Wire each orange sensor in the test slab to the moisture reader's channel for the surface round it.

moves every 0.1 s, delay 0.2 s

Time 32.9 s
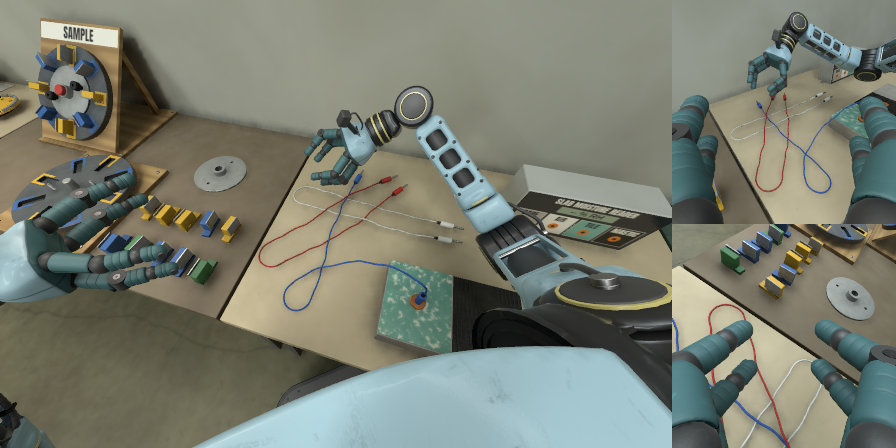C555 R492589352417556493475474593047t519469631i519532631m481531631r481469631e580592302 L441560292578516561561504421112t519566631i519434631m481434631r481566631e417611214

hold
hold
hold
hold
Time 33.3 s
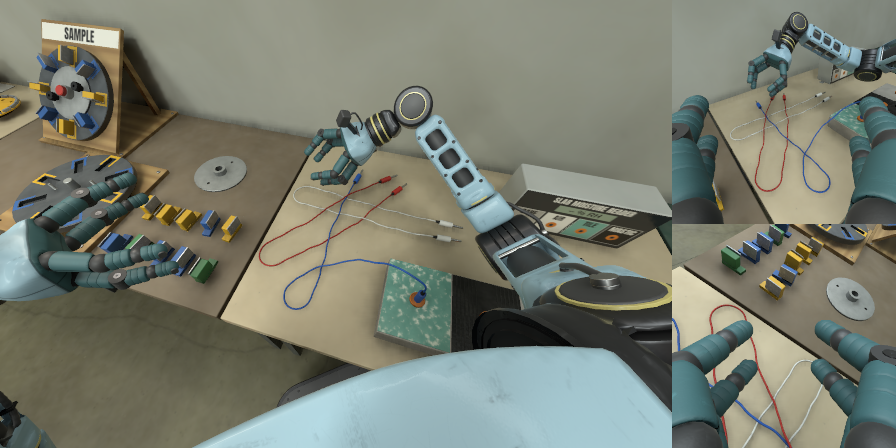C555 R492589353417556493475474593047t519469631i519532631m481531631r481469631e580592302 L441560293578515561561504421112t519566631i519434631m481434631r481566631e417611214

R504501501500500498500
R508504506500499496500
R516509512500498491500
R524513518500497487500
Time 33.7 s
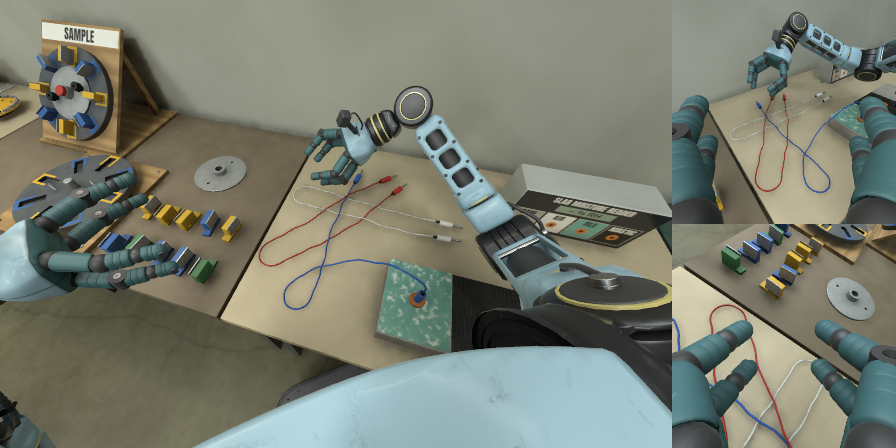C554 R492589353418557493475474593047t519469631i519532631m481531631r481469631e580591303 L441560293578515561561504421112t519566631i519434631m481434631r481566631e417611215

R532517524500497482500
R536520528501496479500
R539521530501496478500
R540521530501497477500
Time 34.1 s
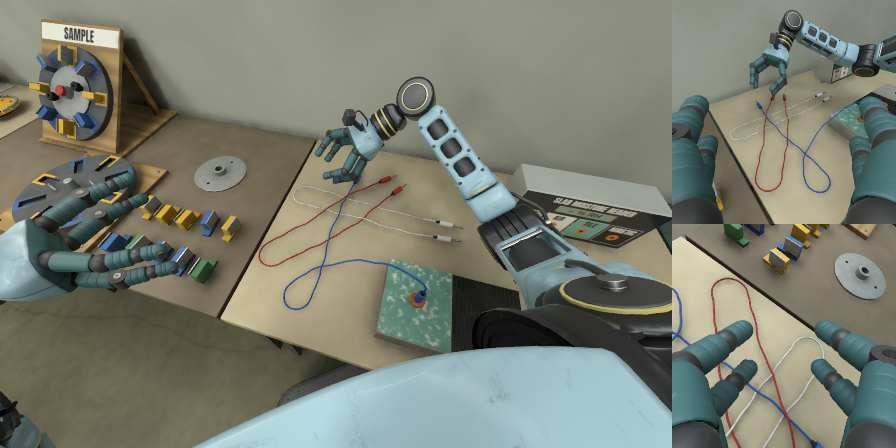C555 R501594360428569490468479592047t519469631i519532631m481531631r481469631e580585307 L441560293578515561561504421112t519566631i519434631m481434631r481566631e417611214

R540522530502497477500
R540522530503498477500
R540523530504498477500
R539524530504498477500
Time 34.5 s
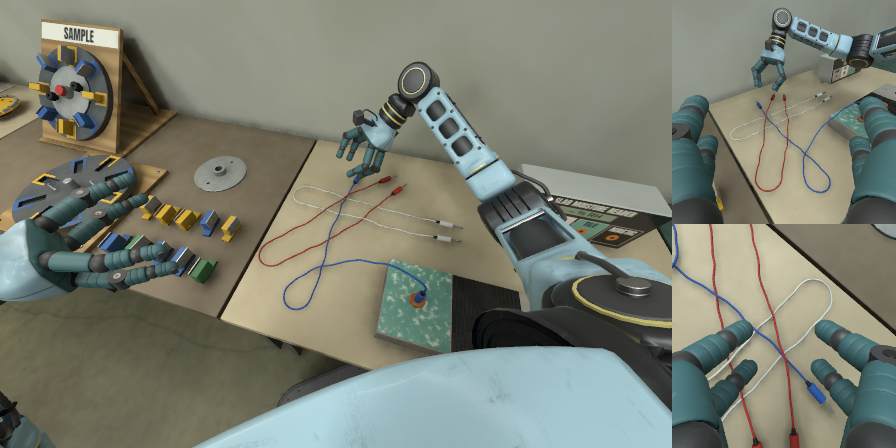C555 R514603371448585489459487590047t519469631i519532631m481531631r481469631e577578313 L441560293578515561561504421112t519566631i519434631m481434631r481566631e417611214

R538526530505499476500
R536529528505499477500
R531532523506499478500
R524532517506499481500
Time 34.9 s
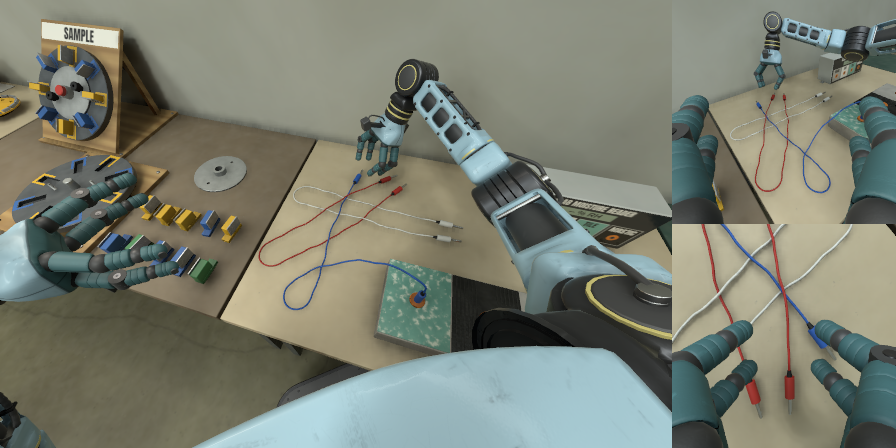C555 R528612381472596491455495589047t519469631i519532631m481531631r481469631e572572317 L441560293578516561561504421112t519566631i519434631m481434631r481566631e417611214

R514528510505500486500
R506520505504500491500
R501512501502500495500
hold
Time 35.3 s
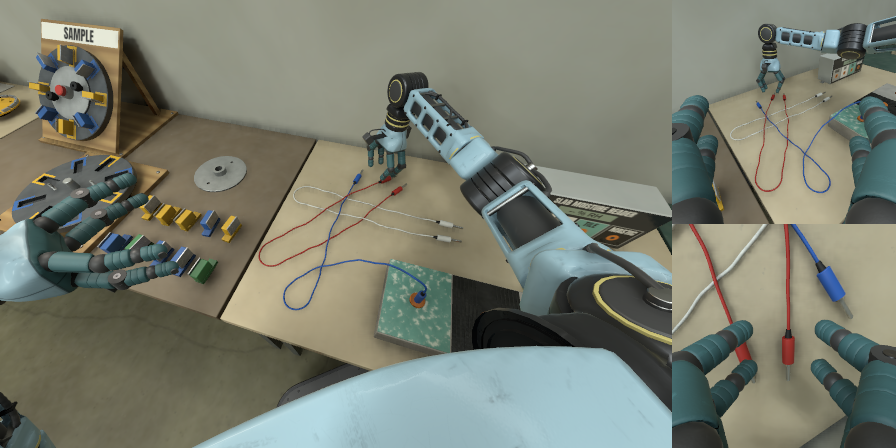C555 R536622387492600496453500589047t519469631i519532631m481531631r481469631e569572318 L441560293578516561561504421112t519566631i519434631m481434631r481566631e417611214

R500501499
hold
hold
R499507500t500505500i500495500m500495500r500505500
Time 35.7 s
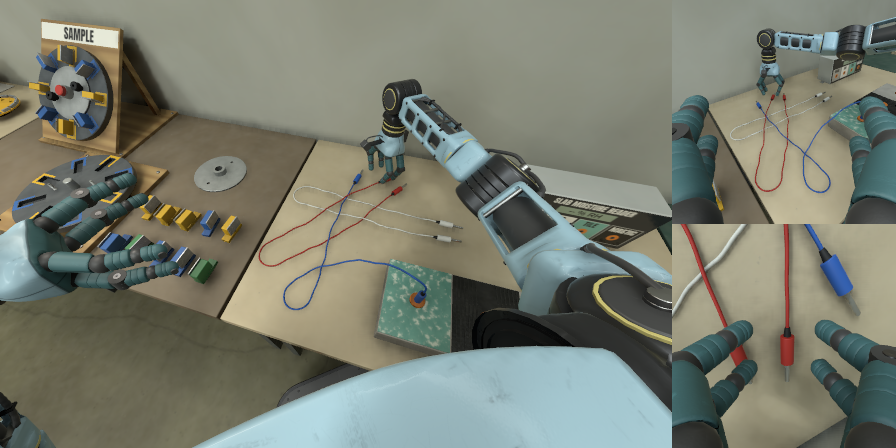C555 R536624388495600497453500588047t519469631i519532631m481531631r481469631e568572318 L441560293578515561561504421112t519566631i519434631m481434631r481566631e417611214

R497515501
R497519501t500505500m500495500r500505500
R498518500t500505500i500495500m500495500r500505500
R499515499t500505500i500495500m500495500r500505500
R500513498t500505500m500495500r500505500
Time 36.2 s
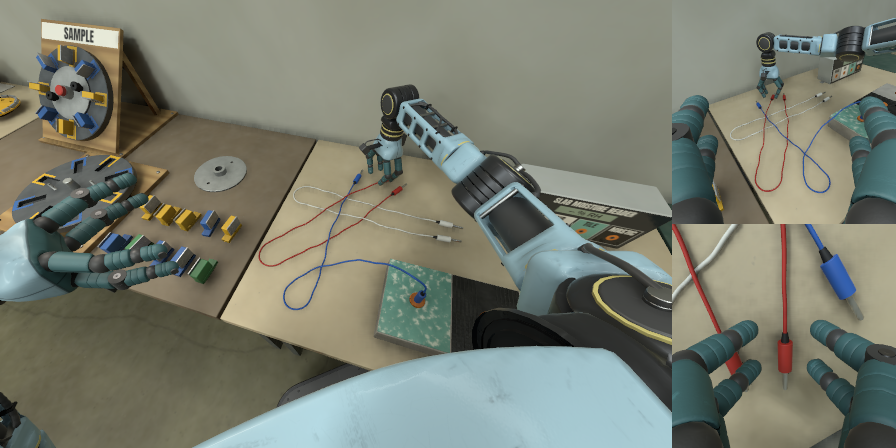C555 R536629388495600497453500588037t519474631i519527631m481527631r481473631e565573318 L441560293578515561561504421112t519566631i519434631m481434631r481566631e417611214

R500509498t500505500i500495500m500495500r500505500
R500506498t500505500i500495500m500495500r500505500
R500503499t500504500m500495500r500505500
R500502499t500504500i500496500m500495500r500505500
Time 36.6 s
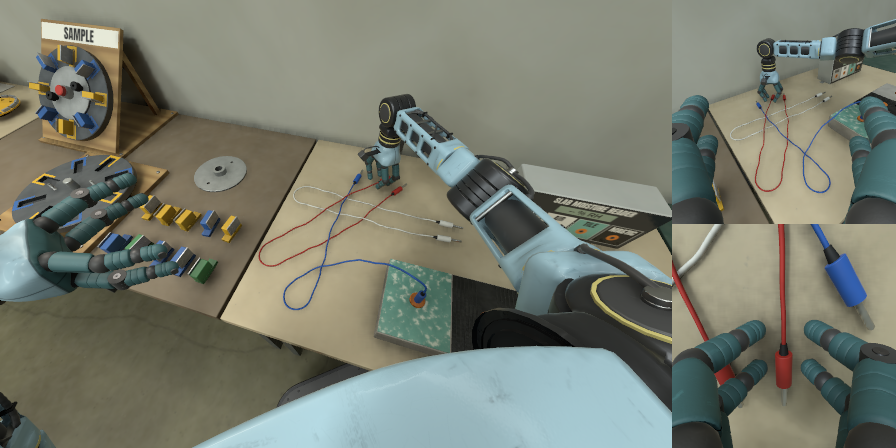C555 R536634388495600497453500588026t519480631i519522631m481521631r481479631e565574318 L441560293578516561561504421112t519566631i519434631m481434631r481566631e417611214

R500501499t500504500i500496500m500495500r500505500
R500501498t500504500i500496500m500495500r500505500
Rt500505500i500496500m500495500r500505500
Rt500504500i500496500m500498500r500501500
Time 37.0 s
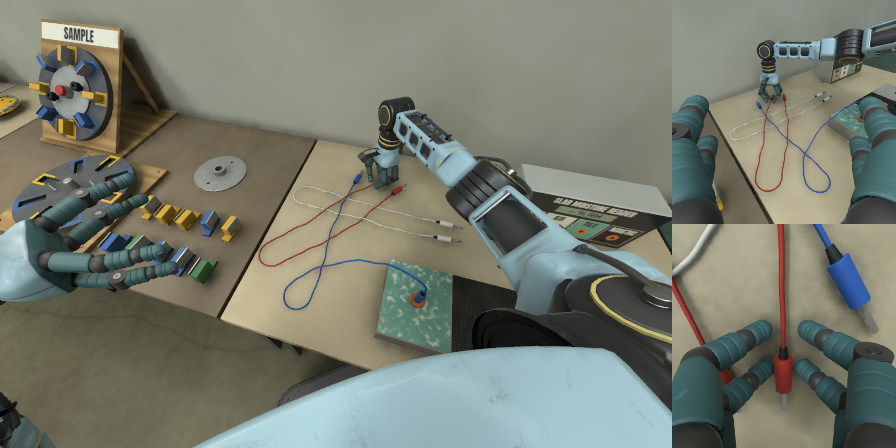C555 R535634388495600498453500588016t519485631i519517631m481516631r481484631e564574318 L441560293578515561561504421112t519566631i519434631m481434631r481566631e417611214

Rt500505500i500496500m500500499r500499500
R500501499t500505500i500496500m500500499
Rt500505500i500496500
Rt500505500i500496500
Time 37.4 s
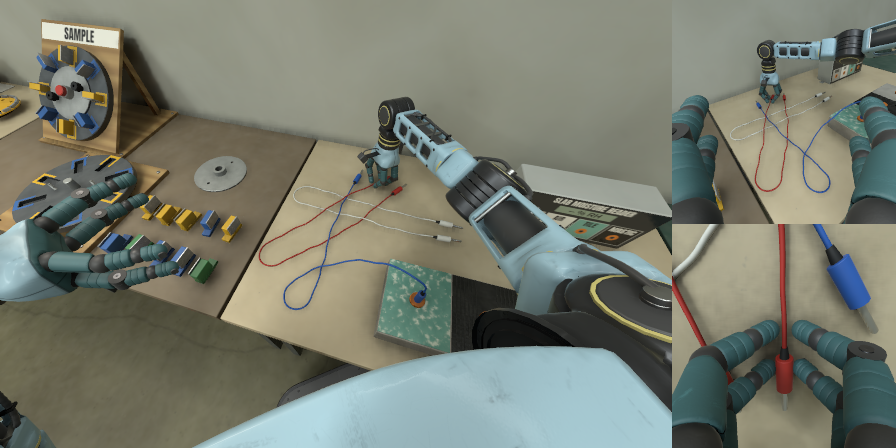C555 R535634388495600498453500588006t519490631i519513631m481515631r481485631e564574318 L441560293578515561561504421112t519566631i519434631m481434631r481566631e417611214

Rt500505500i500496500
Rt500505500i500501500
Rt500502499i500497499m500499500r500501500
Rt500515491i500477488m500478490r500522490
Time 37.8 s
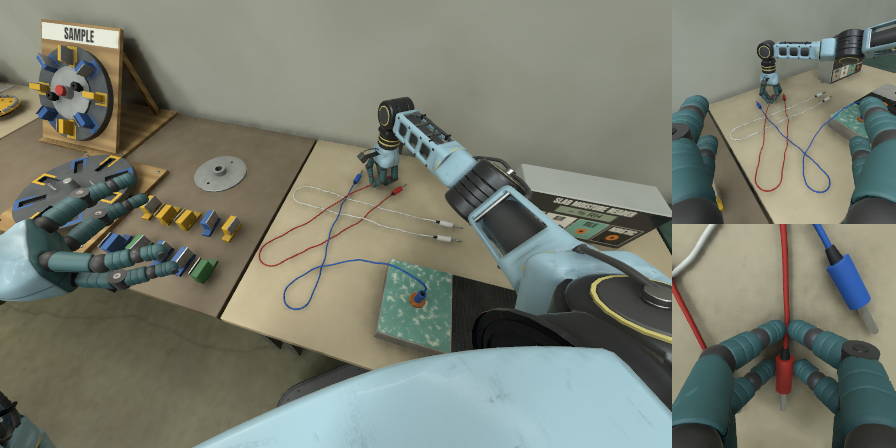C555 R535634388495600498453500588000t519495632i519511632m481516631r481485631e564574318 L441560293578515561561504421112t519566631i519434631m481434631r481566631e417611214

Rt500526482i500460472m500462476r500538475
Rt500534472i500452456m500454461r500546460
Rr500545461
R501498498t500534473
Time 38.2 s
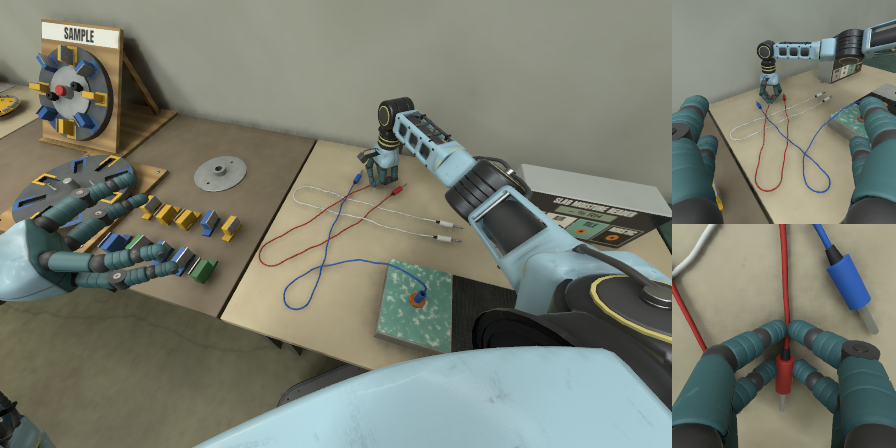C555 R535635388495600498453500588000t519495631i519510631m481513630r481488630e564574318 L441560293578515561561504421112t519566631i519434631m481434631r481566631e417611214

R501493499t500531475i500456459
R500485499500500501500
R499476499499500503500
R495467495498499506500
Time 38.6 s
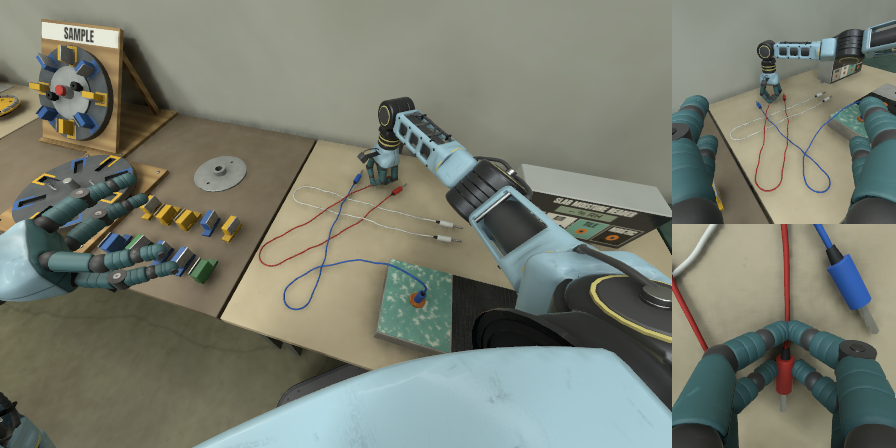C555 R535634388495600498453500588000t519499629i519508630m481513630r481489630e565574318 L441560293578515561561504421112t519566631i519434631m481434631r481566631e417611214

R488459490497499510500
R478455485496499513500
R468457479496498515500e509497499
R462460476496498516500
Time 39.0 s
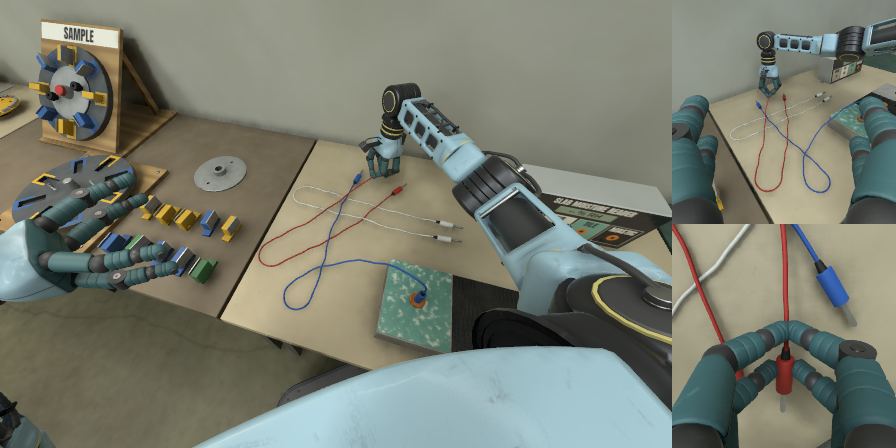C555 R533622387487599495453498588000t519499629i519508630m481513630r481489630e568572318 L441560293578515561561504421112t519566631i519434631m481434631r481566631e417611214

R459461474495498516500
R459460473495499516500
R459459473495499516500
R459459474495499517500
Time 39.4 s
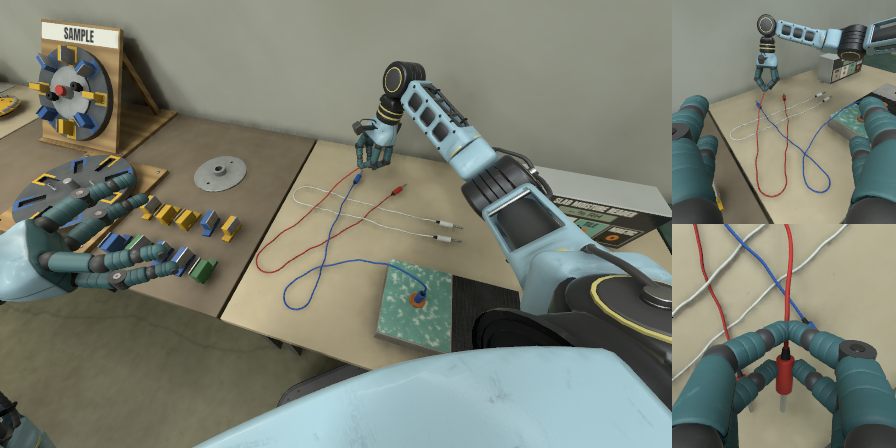C555 R520608379470595491452494587000t519499629i519508630m481513630r481489630e570573317 L441560293578515561561504421112t519566631i519434631m481434631r481566631e417611214

R459460474495499517500
R462462476495499516500
R466466478496499514500
R473473482497499511500
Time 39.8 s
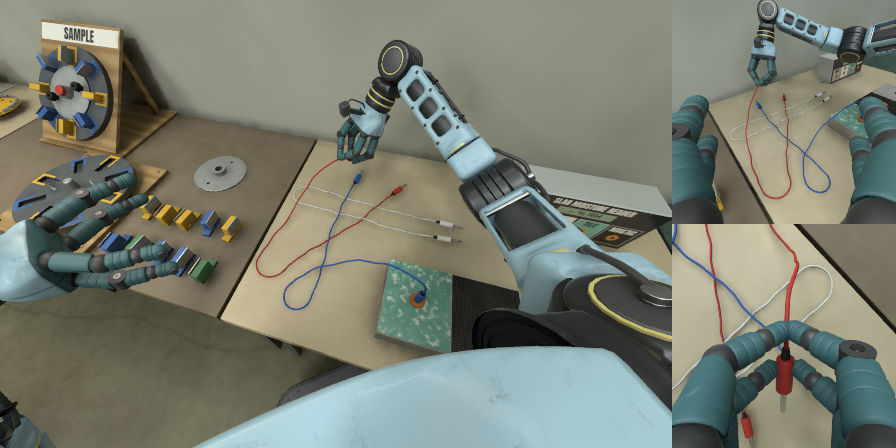C555 R506595370453587485453489587000t519499629i519508630m481513630r481489630e568574317 L441560293578515561561504421112t519566631i519434631m481434631r481566631e417611214

R481481487498500508500
R489488492
R495494496
hold
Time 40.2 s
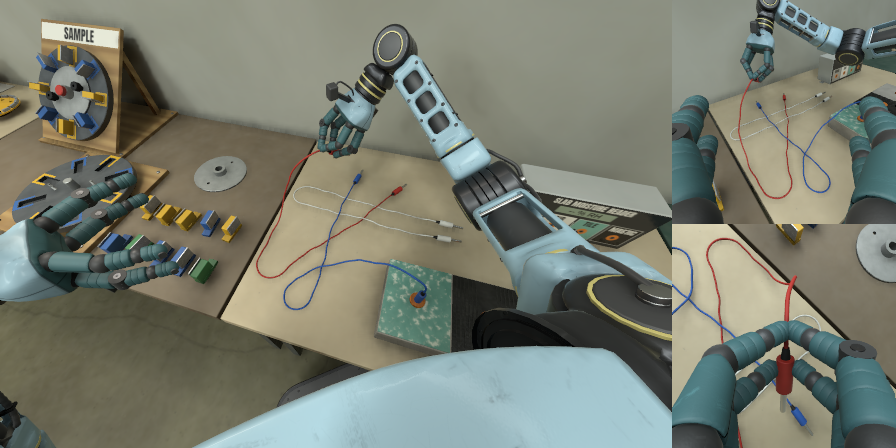C555 R497586365443580483454486588000t519499629i519508630m481513630r481489630e566575317 L441560293578515561561504421112t519566631i519434631m481434631r481566631e417611214

hold
hold
B498501496
B493503485
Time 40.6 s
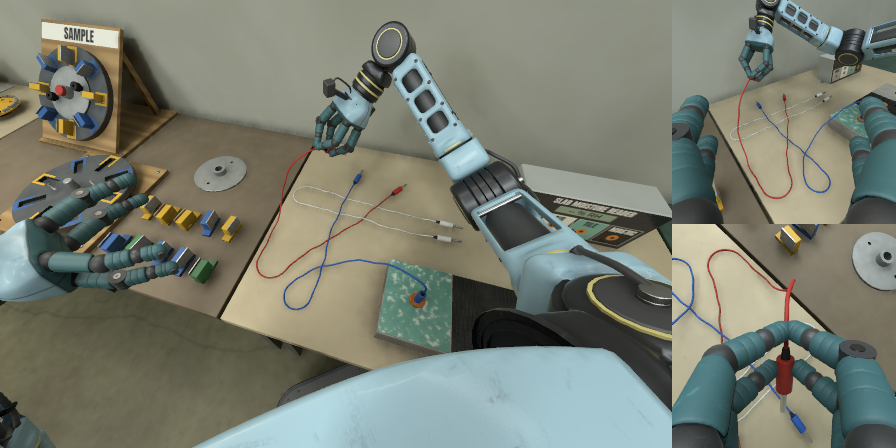C555 R496585364442580482454486588000t519499629i519508630m481513630r481489630e566575317 L441560293578515561561504421112t519566631i519434631m481434631r481566631e417611214

B487506470
R501498496500500501500 B480509455
B475512442
B471514434
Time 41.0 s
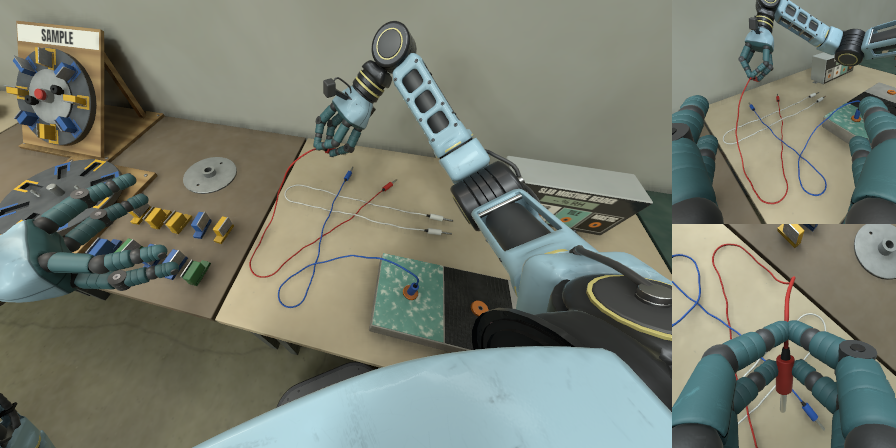C555 R496585364442580482454486588000t519499629i519508630m481513630r481489630e566575316 L442560292578516561561504421112t519566631i519434631m481434631r481566631e417611213

B470514431
B470514431
B472514435
B476512444
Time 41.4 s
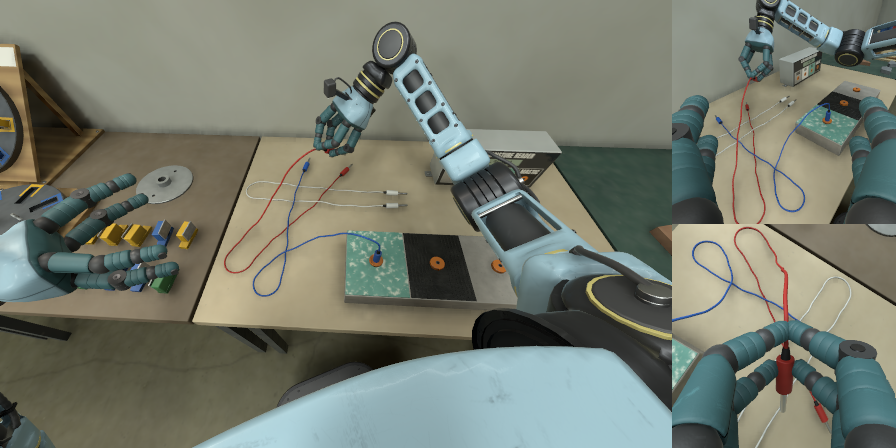C554 R496585364442579482454486588000t519499629i519508630m481513630r481489630e566575317 L441560293578515561561504421112t519566631i519434631m481434631r481566631e417611214

B481509456
B487506470
B494503485
hold
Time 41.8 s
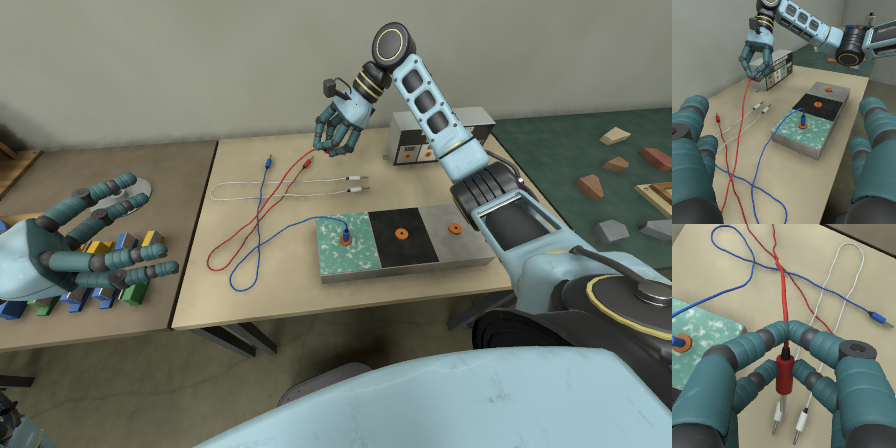C554 R495585365442579482454486588000t519499629i519508630m481513630r481489630e565575318 L441560293578515561561505421112t519566631i519434631m481434631r481566631e416611215

hold
hold
hold
hold
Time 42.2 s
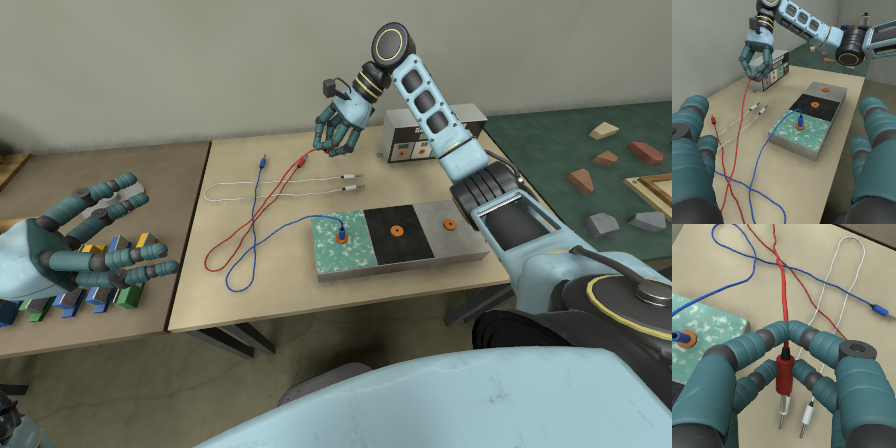C555 R496585364442579482454486588000t519499629i519508630m481513630r481489630e566575317 L441561293578516561561504421112t519566631i519434631m481434631r481566631e417611214

hold
hold
R504500497499502502500
R510500492497505505500
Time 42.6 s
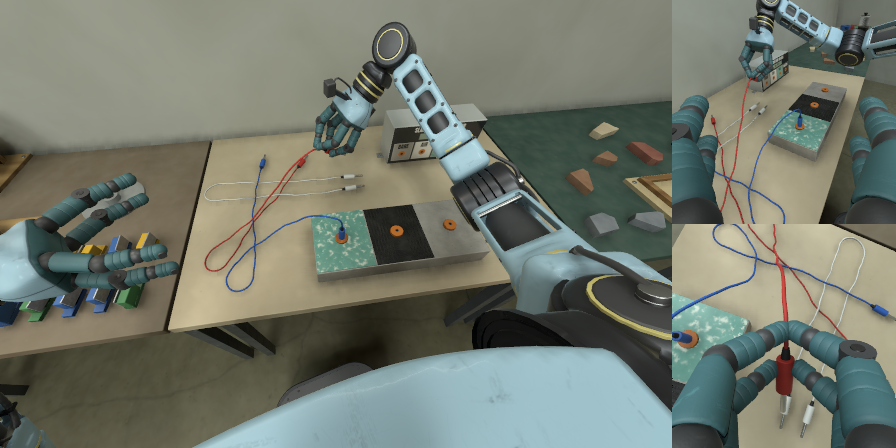C555 R496585364442579482454486588000t519499629i519508630m481513630r481489630e566575317 L441560293578515561561504421112t519566631i519434631m481434631r481566631e417611214

R519500486495509509500
R526500482494512512500
R531501479493513514500
R532502477493514515500
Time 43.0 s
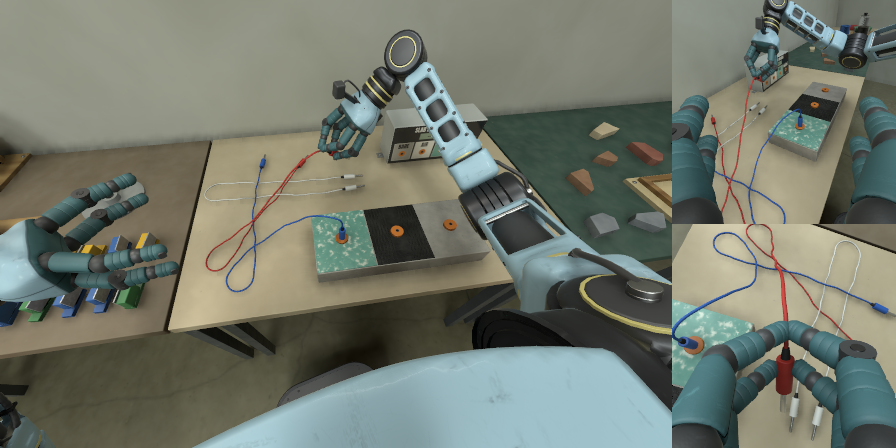C555 R500585361434573484463487592000t519499629i519508630m481513630r481489630e573581313 L441560293578515561561504421112t519566631i519434631m481434631r481566631e417611214

R532502477493514516500
R532502476494515516500
R532501476495515517500
R531501476496514517500
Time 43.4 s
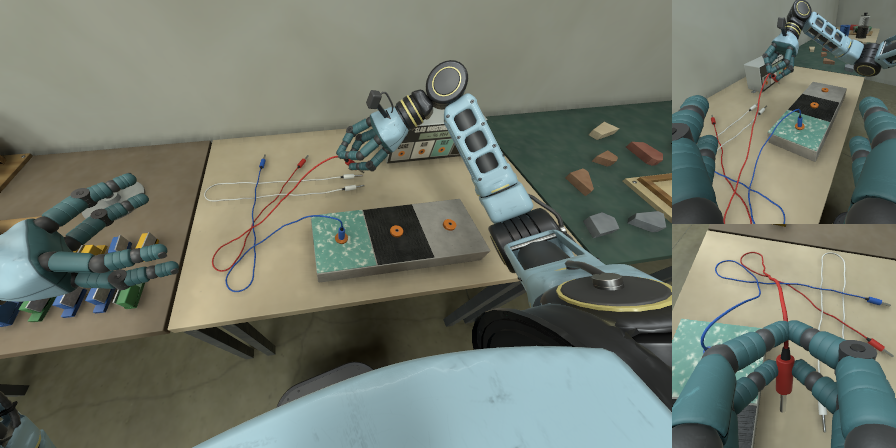C555 R511586354420559492482489598000t519499629i519508630m481513630r481489630e587590299 L441560293578515561561504421112t519566631i519434631m481434631r481566631e417611214

R531502476497514518500
R531502476497514518500
R532503476498514518500
R532504476499515518500
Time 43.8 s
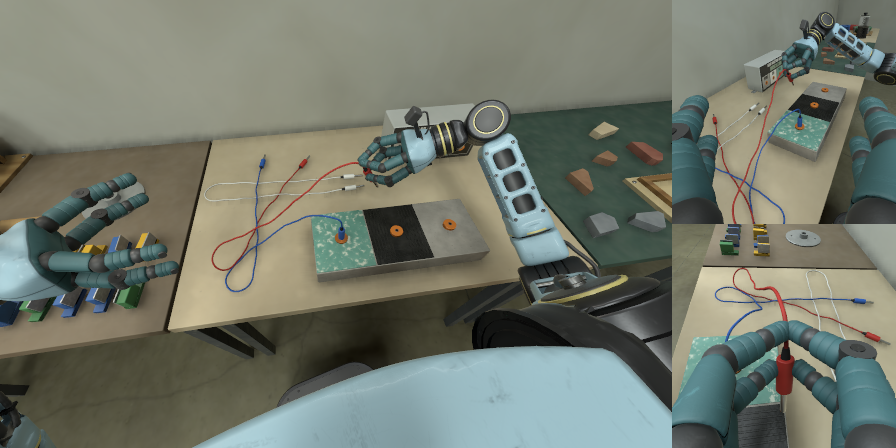C554 R521586346409541505501491600000t519499629i519508630m481513630r481489630e595598280 L441560293578515561561504421112t519566631i519434631m481434631r481566631e416611215

R532506476501515518500
R531509477502515517500
R530513477503515517500
R528518479503514517500
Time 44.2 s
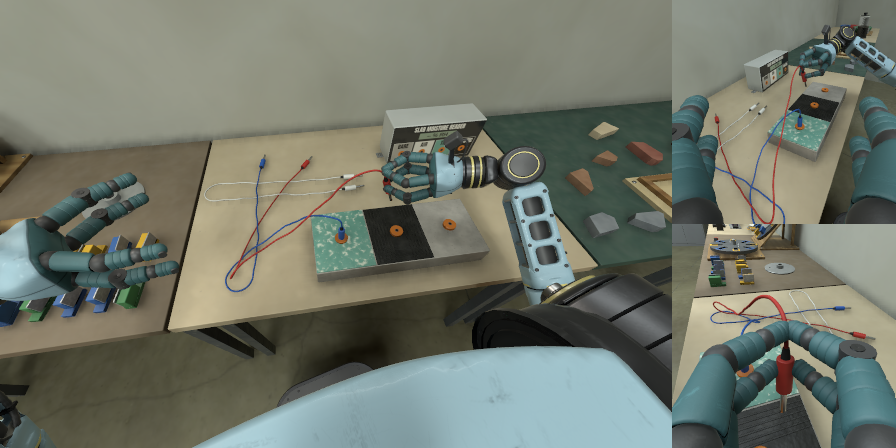C554 R532587339405521521520493598000t519499629i519508630m481513630r481489630e592607258 L441560293578515561561504421112t519566631i519434631m481434631r481566631e416611215

R523524483504514517500
R516528487505514516500
R509527491505511512500
R504521495503507508500
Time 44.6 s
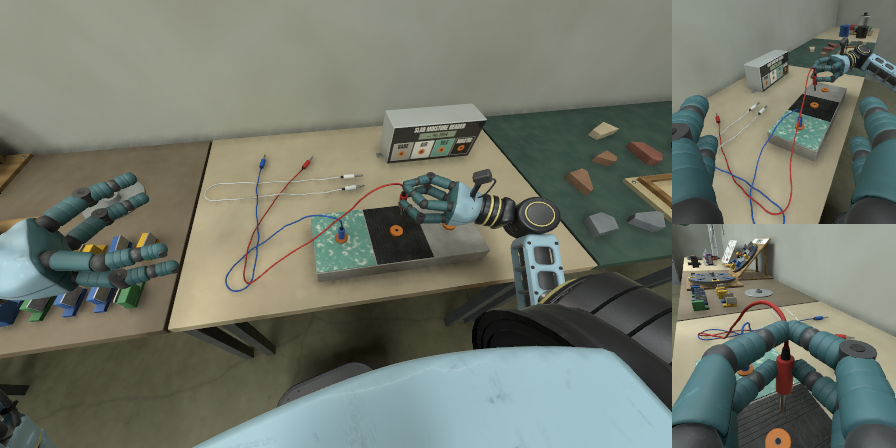C554 R540594334407501538538494592000t519499629i519508630m481513630r481489630e580611239 L441560293578516561561504421112t519566631i519434631m481434631r481566631e416611215

R501512498502504504500
hold
hold
hold
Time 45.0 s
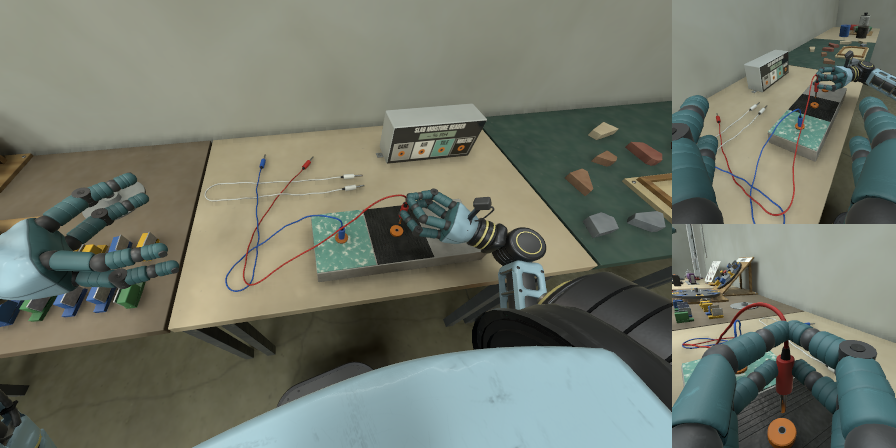C554 R541599333411493544545494589000t519499629i519508630m481513630r481489630e573612234 L441560293578515561561504421112t519566631i519434631m481434631r481566631e417611215

hold
R501506499500499501500
R501513500499499502500
R501516500
R500515500
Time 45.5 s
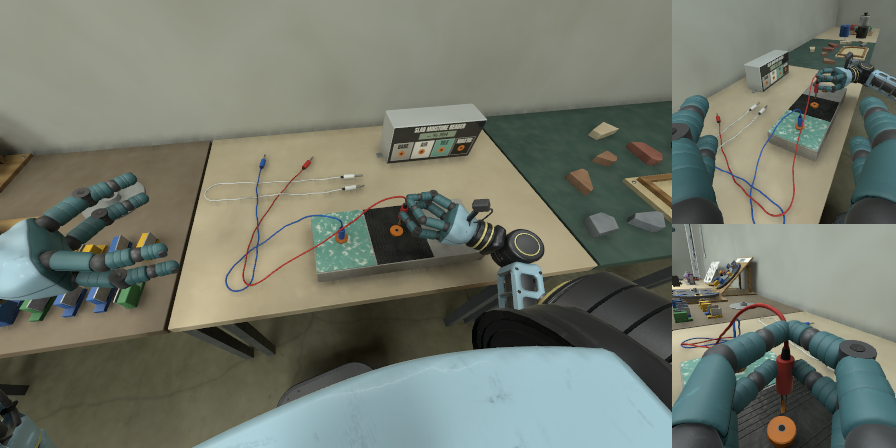C554 R541601333410493544544495590000t519499629i519508630m481513630r481489630e573612235 L441560293578515561561504421112t519566631i519434631m481434631r481566631e417611215

R500512499
R500510499
R500508499
R500507499
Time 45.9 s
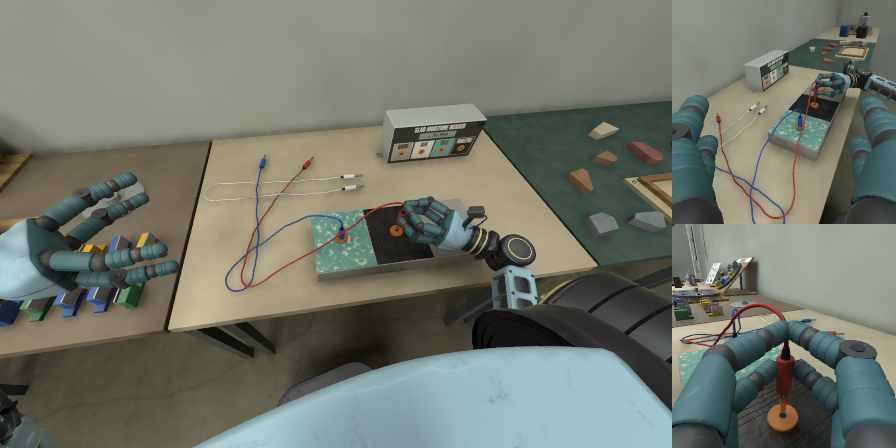C554 R541606333410492544544496590000t519499629i519508630m481513630r481489630e572612235 L441560293578515561561504421112t519566631i519434631m481434631r481566631e417611215

R500505499
hold
hold
hold
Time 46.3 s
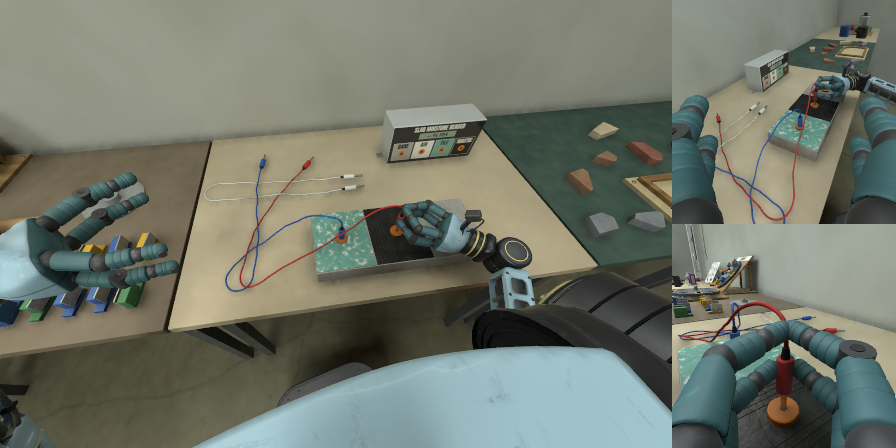C554 R541608333410492544544496590000t519499629i519508630m481513630r481489630e572612235 L441560293578515561561504421112t519566631i519434631m481434631r481566631e416611215

R500504499499500498500
R500508499498500495500
R500512499
R500514499
R500514500499500499500
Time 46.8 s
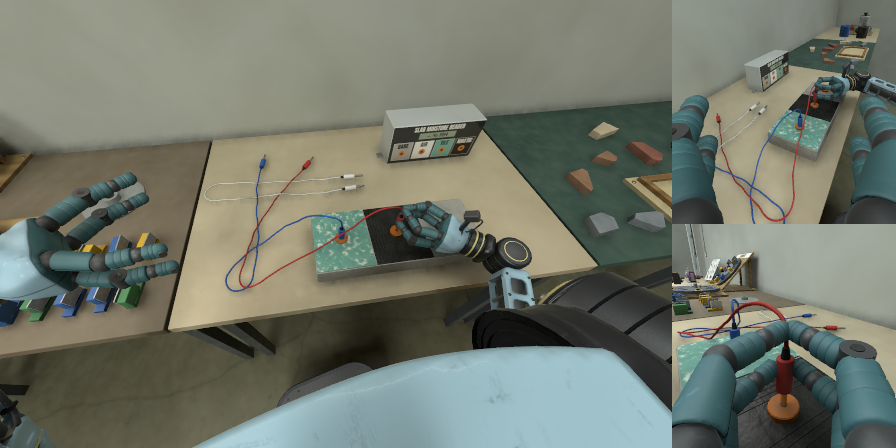C554 R541609333410495544544495590000t519499629i519508630m481513630r481489630e573612235 L441560293578515561561504421112t519566631i519434631m481434631r481566631e417611215

R500514500
R501515500
R500513500
R500509500
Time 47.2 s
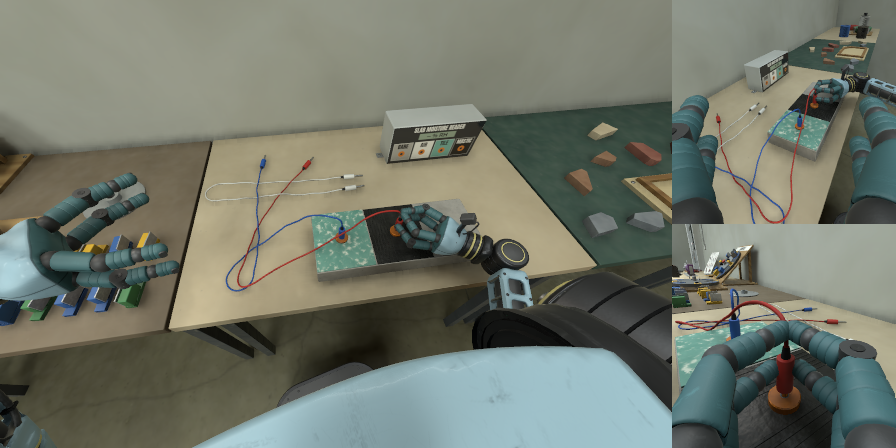C554 R541613333410496544544495590000t519499629i519508630m481513630r481489630e572612236 L441561293578515561561504421112t519566631i519434631m481434631r481566631e417611215

hold
hold
hold
R500502500
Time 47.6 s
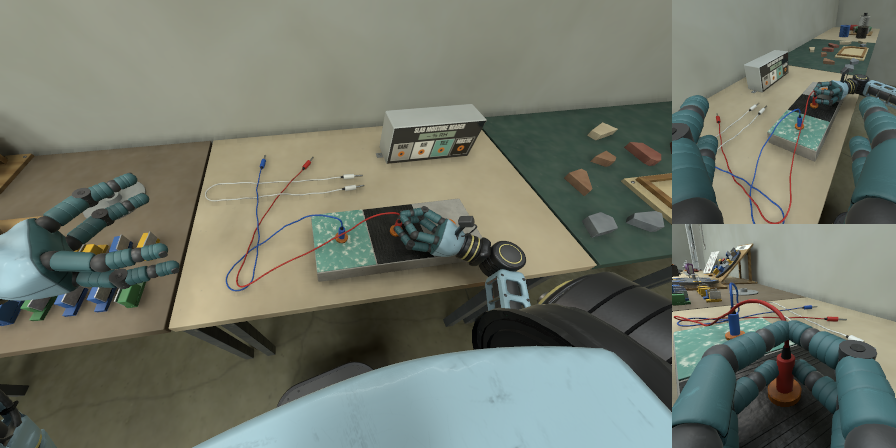C554 R541614334410496544544495590000t519499629i519508630m481513630r481489630e572613236 L441560293578515561561505421112t519566631i519434631m481434631r481566631e417611216

R500498499
R500497499
hold
hold
hold
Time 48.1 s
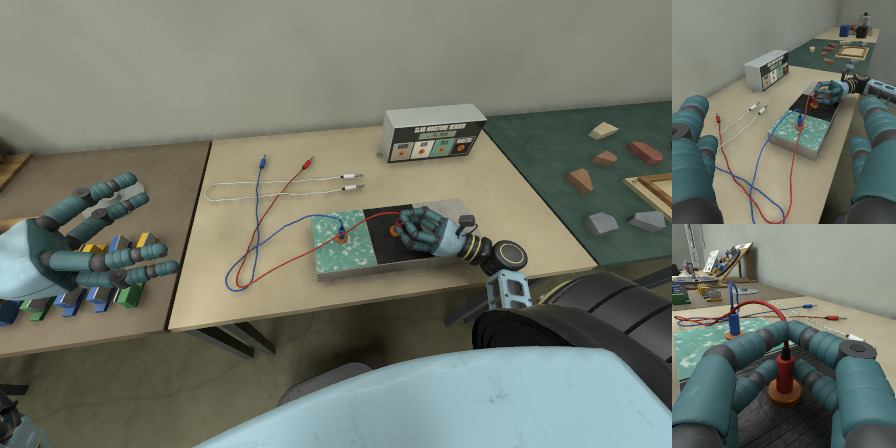C554 R541613333410497544544496590000t519499629i519508630m481513630r481489630e572612234 L441560293578516561561504421112t519566631i519434631m481434631r481566631e416611215

R500499499t500525481i500460465m500458467r500540467
R500500499t500505494i500480486m500477487r500521487
Rt500480501i500511499m500506499r500492499
R501500498t500473502i500524501m500518501r500481501
R506499496t500471503m500520501r500478502
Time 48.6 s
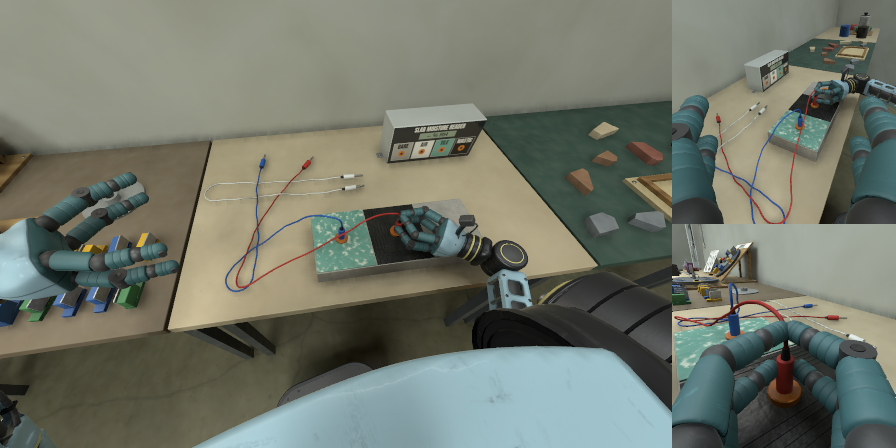C554 R541613333410497544544496590000t519494628i519506628m481514630r481487630e572612235 L441560293578516561561504421112t519566631i519434631m481434631r481566631e416611215

R511498493t500484501r500483501
R517495491499499498500t500495500m500506500r500493500
R521489491497497495500r500499500
R520476495495495490500m500499500
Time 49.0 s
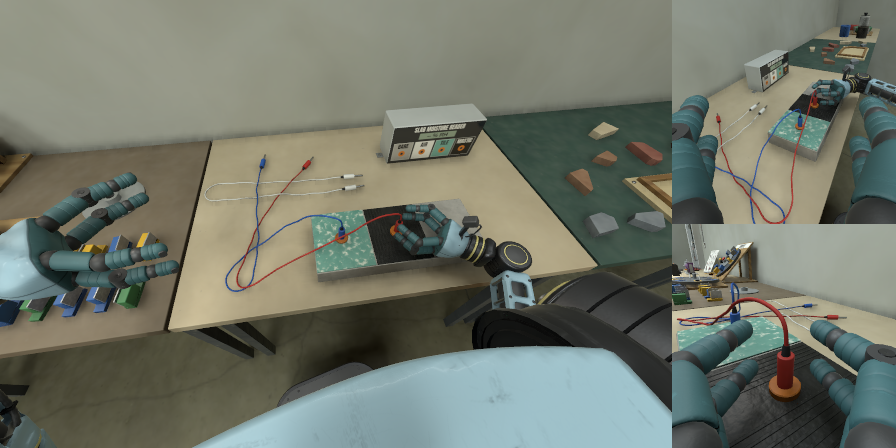C554 R544613331410498543544496590045t519468631i519530631m481532631r481468631e574612234 L441560293578515561561504421112t519566631i519434631m481434631r481566631e417611215

R514462501493492485500
R502454508492491481500r500501500
R491453516492490480500
R481458525492490479500
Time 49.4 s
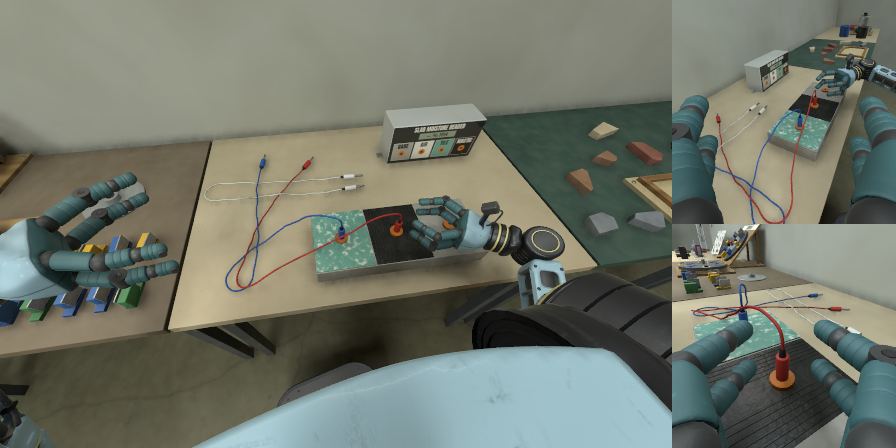C554 R549603331408515536535497593046t519469631i519531631m481531631r481468631e586608238 L441560293578515561561504421112t519566631i519434631m481434631r481566631e416611215

R474466532493490479500
R469474536494490479500
R467481539495491479500
R466488540495491478500e517454581
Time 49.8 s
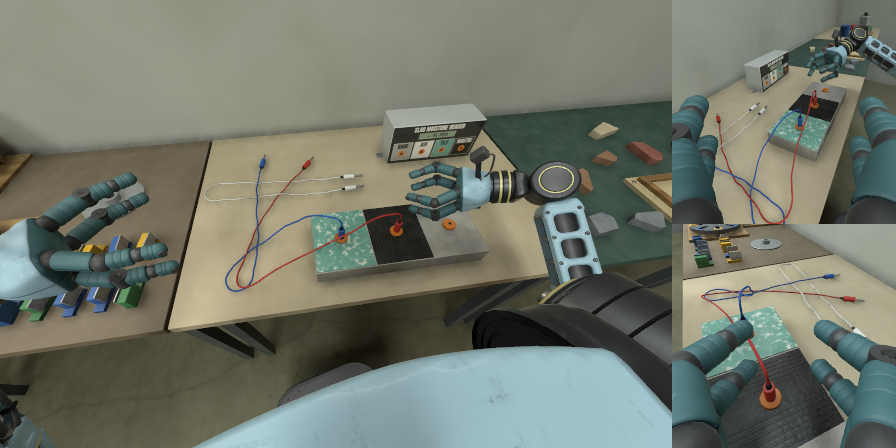C554 R541591341411541521522498597046t519469631i519531631m481531631r481469631e602599260 L441560293578515561561504421112t519566631i519434631m481434631r481566631e416611215

R466493541496491478500
R467497542497492478500
R468500542498492478500
R468504542499492478500
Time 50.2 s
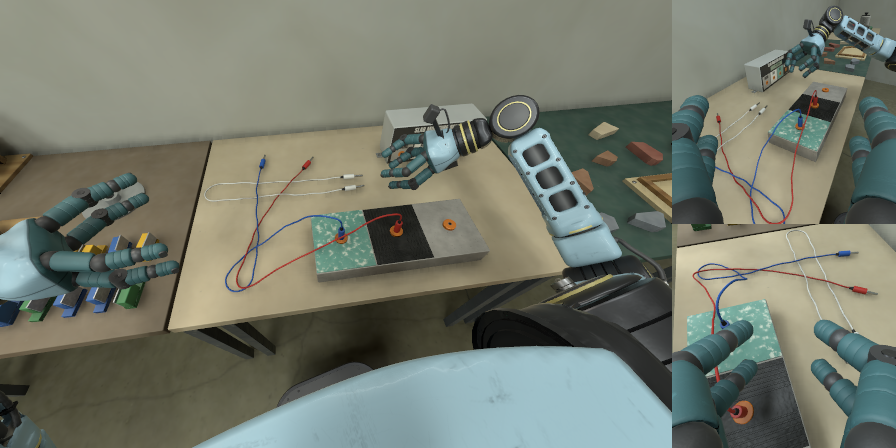C554 R529589354423563508510499599046t519469631i519531631m481531631r481469631e605584288 L441560293578516561561504421112t519566631i519434631m481434631r481566631e416611214

R466508541499491477500
R465515538500490477500
R466522534501490476500
R470532528502490476500
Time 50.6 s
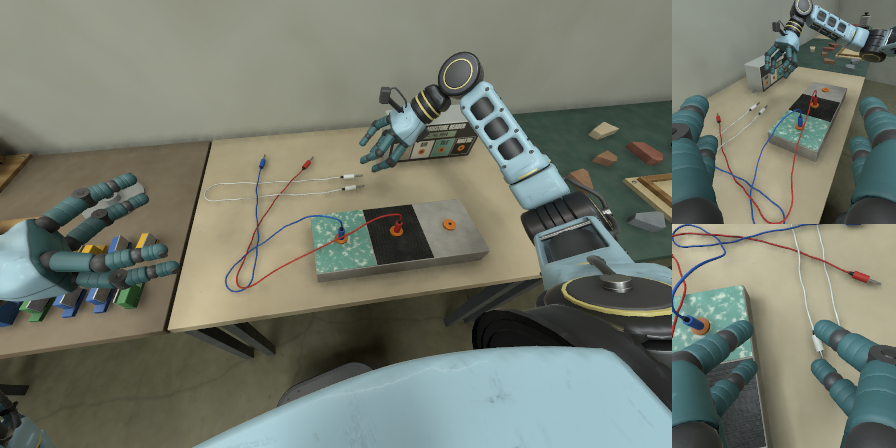C555 R519592368441581499500501600046t519469631i519531631m481531631r481469631e588577308 L441560293578516561561504421112t519566631i519434631m481434631r481566631e417611214

R475539522502490477500
R480545517503490477500
R484549513504490477500
R487549509505490477500
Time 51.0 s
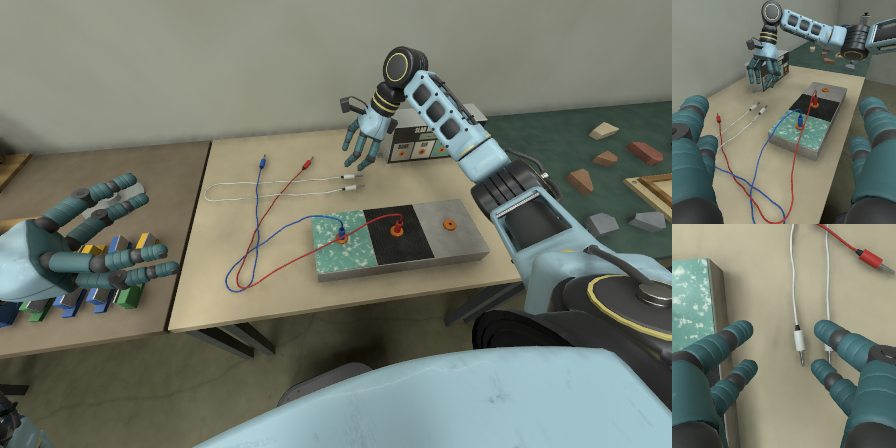C555 R511605377465594495489501599046t519469631i519531631m481531631r481469631e570572317 L441560293578516561561504421112t519566631i519434631m481434631r481566631e417611214

R490547506505490479500
R493538502504492484500
R495527500503494489500
R497515498
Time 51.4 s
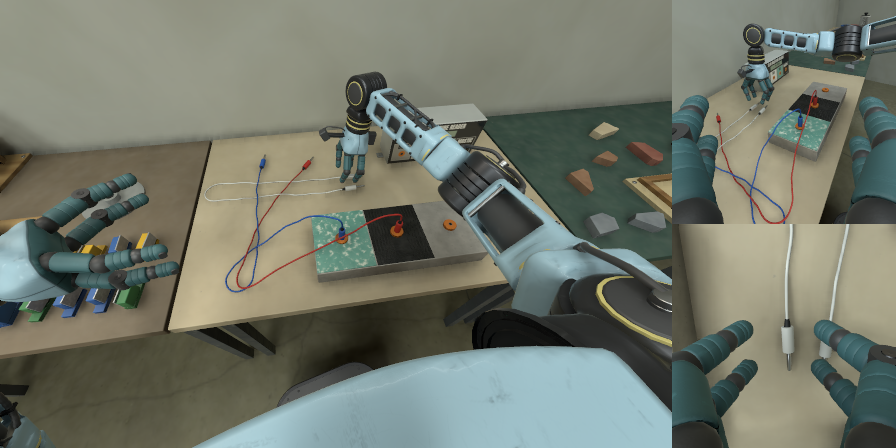C555 R509620381489599497479501598046t519469631i519531631m481531631r481469631e558572319 L441561293578515561561504421112t519566631i519434631m481434631r481566631e417611214

R499507498
hold
hold
hold
